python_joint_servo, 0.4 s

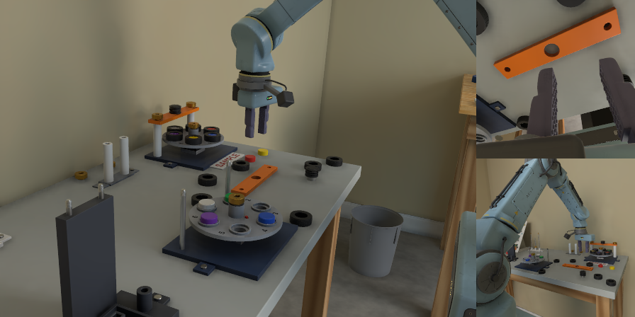R joints -1 36 -5 94 -12 58 -8, 602 -25 100, 0 0 -100, -22 -97 0, 34. Torso joints 506. Base. Camera 224 867 367, 39 -86 -32, -90 -43 5
arm.servo_j([-0.011, 0.633, -0.083, 1.641, -0.212, 1.019, -0.141])
arm.gripper.move(0.034)
torso.move(0.506)
base.move(0.000, 0.000, 0.000)

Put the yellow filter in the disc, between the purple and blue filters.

arm.servo_j([0.138, 0.757, -0.125, 1.515, -0.167, 1.020, -0.159])
